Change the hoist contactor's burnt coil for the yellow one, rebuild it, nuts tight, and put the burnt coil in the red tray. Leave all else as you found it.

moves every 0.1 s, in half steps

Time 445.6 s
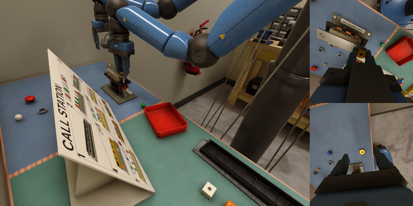C536 R437571472500600500576500566077e516518459 L470575407500600500588500452029e537535367

L500500500500392500500
L500500500500392500500
L500500500500390500500
L500500500500390500500
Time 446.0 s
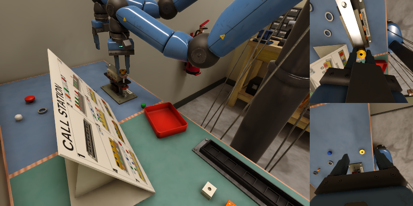C536 R437571472500600500576500566077e516518459 L470575407500600500595500532029e537535367

L500500500500390500500
L500500500500390500500
L500500500500390500500
L500500500500392500500
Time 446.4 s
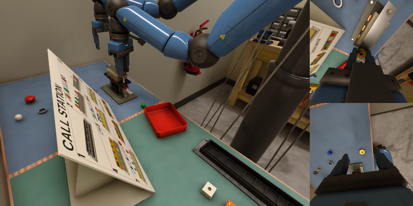C536 R437571472500600500576500566077e516518459 L470575407500600500539500592029e537535367

L500500500500392500500
L500500500500390500500
L500500500500390500500
L500500500500390500500
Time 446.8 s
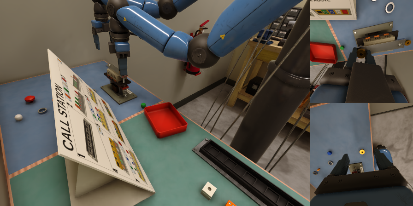C536 R437571472500600500576500566077e516518459 L470575407500600500459500591029e537535367

L500500500500390500500
L500500500500392500500
L500500500500392500500
L500500500500390500500
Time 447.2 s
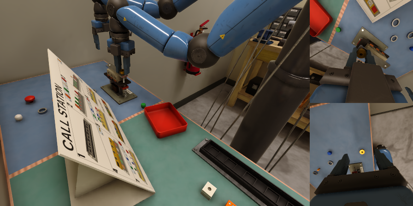C536 R437571472500600500576500566077e516518459 L470575407500600500405500531029e537535367

L500500500500390500500
L500500500500394500500
L500500500500402500510
L500500500500428500500
